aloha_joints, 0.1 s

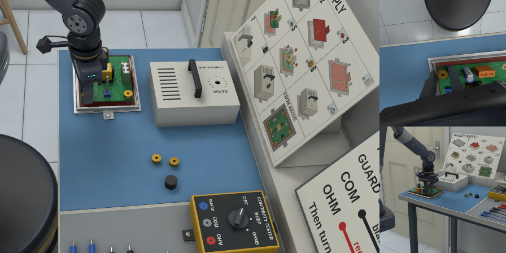R joints 6 26 105 -1 48 -34, 424 -42 35, 0 -1 -100, -47 88 -1, 26. Torso joints 460. Base. Camera 654 -847 886, 1 67 -74, 98 12 13
[0.109, 0.456, 1.838, -0.013, 0.846, -0.586, 0.24, 0.460, 0.000, 0.000, 0.000]

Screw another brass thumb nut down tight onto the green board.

[0.110, 0.454, 1.842, -0.011, 0.839, -1.103, 0.24, 0.460, 0.000, 0.000, 0.000]
